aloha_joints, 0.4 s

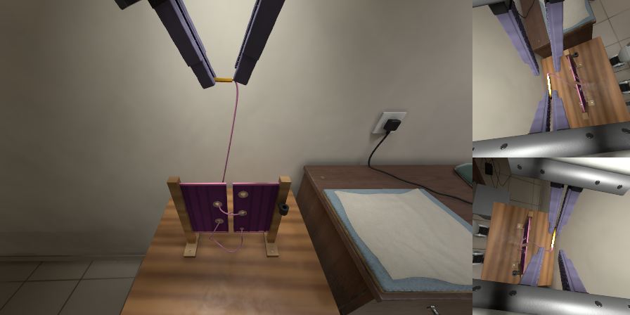R joints 127 19 -74 76 111 -97 -23, 462 -11 1343, 32 34 -88, 94 -6 32, 32. L joints 134 27 -90 77 124 -90 -41, 472 52 1328, 27 -36 -89, -94 10 -32, 5. Torso joints 390. Base. Head 0 35. Camera 158 0 1375, 82 0 -58, 0 -100 0
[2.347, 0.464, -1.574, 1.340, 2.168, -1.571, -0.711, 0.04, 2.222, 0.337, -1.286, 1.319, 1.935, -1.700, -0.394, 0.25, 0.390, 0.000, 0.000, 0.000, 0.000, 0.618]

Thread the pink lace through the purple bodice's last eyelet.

[2.398, 0.446, -1.582, 1.322, 2.160, -1.582, -0.607, 0.00, 2.223, 0.266, -1.280, 1.236, 1.916, -1.699, -0.475, 0.25, 0.389, 0.000, 0.000, 0.000, 0.000, 0.618]
